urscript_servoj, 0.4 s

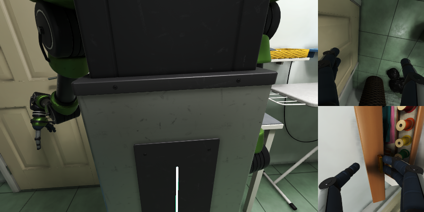R joints -15 -19 141 -31 -32 -152, 521 -163 949, 81 1 -58, -58 5 -81, 48, tips 0 -33 145, 12 32 147, -12 32 146. L joints 47 37 56 -28 -112 -48, 447 677 703, 11 10 -99, -99 -3 -12, 126, tips 0 75 145, 12 -74 147, -12 -74 147. Torso joints 494. Base. Camera -350 34 1200, 92 -5 -39, -7 -100 -4
servoj([-0.2594, -0.3242, 2.4694, -0.5474, -0.5637, -2.6449]) # right
rq_move(158) # right
set_thumb([0.000, -0.033, 0.145]) # right
set_index([0.012, 0.032, 0.147]) # right
set_middle([-0.012, 0.032, 0.146]) # right
servoj([0.8128, 0.6388, 0.9720, -0.4931, -1.9470, -0.8422]) # left
rq_move(0) # left
set_thumb([0.000, 0.075, 0.145]) # left
set_index([0.012, -0.074, 0.147]) # left
set_middle([-0.012, -0.074, 0.147]) # left
set_torso([0.494])
set_base([0.000, 0.000, 0.0000])

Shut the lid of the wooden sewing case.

servoj([-0.2680, -0.3744, 2.4404, -0.6219, -0.5080, -2.5697]) # right
set_thumb([0.000, -0.034, 0.146]) # right
set_middle([-0.012, 0.031, 0.146]) # right
set_base([0.000, 0.000, 0.0003])
